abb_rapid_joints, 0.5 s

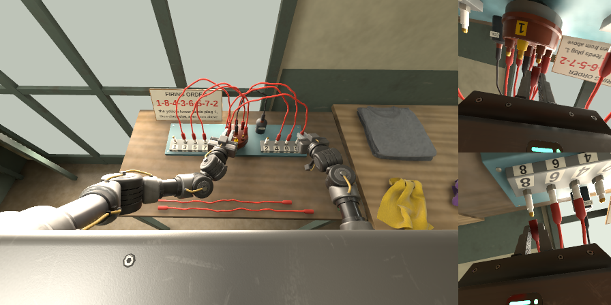R joints 3 14 0 86 -15 -27 15, 608 -324 118, 86 10 -50, -11 99 0, 16. L joints 35 9 -94 70 49 -32 46, 605 0 144, 93 -26 -26, 27 96 0, 16. Torso joints 919. Base. Head 0 60. Camera 117 0 818, 50 0 -87, 0 -100 0
T_ROB_R: MoveAbsJ [3.3,13.7,0.2,86.3,-14.8,-27.4,15.4], vmax, fine, tool0;
T_ROB_R: g_MoveTo 15.7;
T_ROB_L: MoveAbsJ [34.6,9.1,-94.0,69.9,49.3,-32.1,46.1], vmax, fine, tool0;
T_ROB_L: g_MoveTo 15.7;
Set_torso [919.3];
Set_base [0.0,0.0,0.0];
Set_head [-0.1,60.0];

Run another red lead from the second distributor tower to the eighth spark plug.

T_ROB_R: MoveAbsJ [3.5,13.4,-0.2,83.5,-14.0,-24.9,14.3], vmax, fine, tool0;
T_ROB_R: g_MoveTo 0.0;
T_ROB_L: MoveAbsJ [33.7,7.9,-93.7,66.1,48.7,-29.8,47.7], vmax, fine, tool0;
T_ROB_L: g_MoveTo 0.0;
Set_base [0.1,0.0,0.0];
